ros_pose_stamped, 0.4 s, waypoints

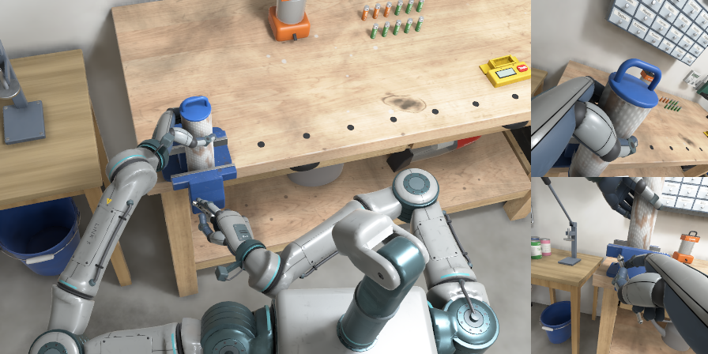R 350 254 943, 27 59 -76, 93 5 37, 0, tips 33 78 94, 27 114 114, 6 29 74, -8 26 69, -19 29 64. L 517 249 1102, 32 -85 -43, -94 -35 0, 45, tips 17 -15 122, 21 -77 123, 4 -74 123, -12 -78 119, -28 -76 107. Camera -245 218 2124, 53 -8 -85, -5 -100 6
right_pose: {position: {x: 0.3495, y: 0.2535, z: 0.9432}, orientation: {x: -0.602, y: -0.720, z: -0.334, w: 0.092}}
right_gripper: {position: 0.0000}
right_thumb: {thumb_x: 0.0331, thumb_y: 0.0781, thumb_z: 0.0942}
right_index: {index_x: 0.0267, index_y: 0.1145, index_z: 0.1135}
right_middle: {middle_x: 0.0058, middle_y: 0.0289, middle_z: 0.0741}
right_ring: {ring_x: -0.0081, ring_y: 0.0260, ring_z: 0.0687}
right_little: {little_x: -0.0191, little_y: 0.0286, little_z: 0.0641}
left_pose: {position: {x: 0.5174, y: 0.2487, z: 1.1019}, orientation: {x: 0.694, y: -0.483, z: 0.440, w: 0.303}}
left_gripper: {position: 0.0455}
left_thumb: {thumb_x: 0.0165, thumb_y: -0.0153, thumb_z: 0.1219}
left_index: {index_x: 0.0211, index_y: -0.0775, index_z: 0.1227}
left_middle: {middle_x: 0.0041, middle_y: -0.0740, middle_z: 0.1227}
left_ring: {ring_x: -0.0121, ring_y: -0.0776, ring_z: 0.1191}
left_little: {little_x: -0.0278, little_y: -0.0764, little_z: 0.1074}

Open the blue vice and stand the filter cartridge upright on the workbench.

right_pose: {position: {x: 0.3394, y: 0.2864, z: 0.8891}, orientation: {x: -0.597, y: -0.721, z: -0.340, w: 0.091}}
right_thumb: {thumb_x: 0.0331, thumb_y: 0.0780, thumb_z: 0.0945}
right_index: {index_x: 0.0304, index_y: 0.1076, index_z: 0.1170}
right_middle: {middle_x: 0.0057, middle_y: 0.0286, middle_z: 0.0742}
right_ring: {ring_x: -0.0084, ring_y: 0.0260, ring_z: 0.0684}
right_little: {little_x: -0.0182, little_y: 0.0288, little_z: 0.0642}
left_pose: {position: {x: 0.5168, y: 0.2507, z: 1.1016}, orientation: {x: 0.693, y: -0.482, z: 0.442, w: 0.304}}
left_gripper: {position: 0.0306}
left_thumb: {thumb_x: 0.0143, thumb_y: -0.0316, thumb_z: 0.1181}
left_index: {index_x: 0.0210, index_y: -0.0733, index_z: 0.1227}
left_middle: {middle_x: 0.0042, middle_y: -0.0671, middle_z: 0.1209}
left_ring: {ring_x: -0.0117, ring_y: -0.0737, ring_z: 0.1185}
left_little: {little_x: -0.0272, little_y: -0.0741, little_z: 0.1077}
